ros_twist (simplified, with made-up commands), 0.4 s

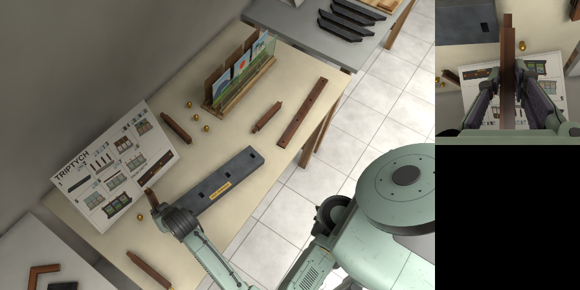R 712 291 160, 58 -13 -81, 27 96 3, 21. Base. Camera 271 558 1360, 32 -42 -85, -80 -60 0

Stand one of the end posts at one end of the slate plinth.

twist: {linear: {x: -0.026, y: -0.075, z: 0.008}, angular: {x: -0.21, y: -0.63, z: 0.06}}
gripper: {position: 0.011}
cmd_vel: {linear: {x: 0.000, y: 0.000}, angular: {z: 0.000}}
